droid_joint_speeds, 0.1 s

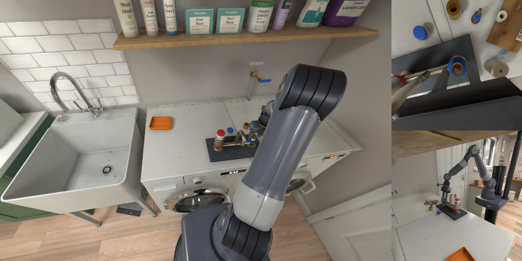R joints 36 40 89 9 42 -40, 475 -266 100, 20 -1 -98, -4 -100 0, 42. Torso joints 548. Camera 19 139 722, 66 -11 -75, -17 -99 0

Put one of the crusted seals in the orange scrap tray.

[-0.01, 0.01, -0.03, -0.01, 0.03, 0.01, 0.88, 0.000]
